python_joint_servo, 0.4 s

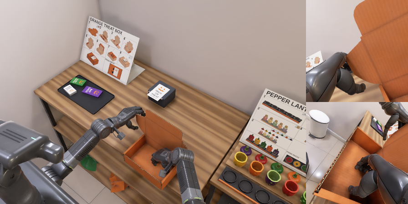R joints 54 21 -69 69 84 -57 -50, 491 -26 818, 0 0 -100, 11 99 0, 53, tips 15 12 124, 21 78 126, 4 81 125, -13 82 122, -27 85 109. L joints 14 9 -7 97 14 -37 10, 586 176 917, 55 -23 -80, -83 -3 -55, 55, tips 15 -12 125, 21 -82 125, 4 -82 125, -13 -82 122, -28 -84 110. Torso joints 359. Base. Camera -27 -389 1958, 53 42 -74, 61 -79 -1
right.servo_j([0.934, 0.366, -1.200, 1.200, 1.460, -0.988, -0.878])
right.gripper.move(0.053)
right.move_thumb(0.015, 0.012, 0.124)
right.move_index(0.021, 0.078, 0.126)
right.move_middle(0.004, 0.081, 0.125)
right.move_ring(-0.013, 0.082, 0.122)
right.move_little(-0.027, 0.085, 0.109)
left.servo_j([0.242, 0.158, -0.119, 1.694, 0.242, -0.653, 0.177])
left.gripper.move(0.055)
left.move_thumb(0.015, -0.012, 0.125)
left.move_index(0.021, -0.082, 0.125)
left.move_middle(0.004, -0.082, 0.125)
left.move_ring(-0.013, -0.082, 0.122)
left.move_little(-0.028, -0.084, 0.110)
torso.move(0.359)
base.move(0.000, 0.000, 0.000)

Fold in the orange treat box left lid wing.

right.servo_j([0.929, 0.353, -1.221, 1.175, 1.431, -0.983, -0.869])
right.gripper.move(0.061)
right.move_index(0.019, 0.091, 0.125)
right.move_middle(0.004, 0.084, 0.126)
right.move_little(-0.027, 0.084, 0.109)
left.servo_j([0.037, 0.195, -0.143, 1.763, 0.134, -0.280, 0.243])
left.move_ring(-0.013, -0.083, 0.122)
left.move_little(-0.028, -0.083, 0.109)
torso.move(0.358)
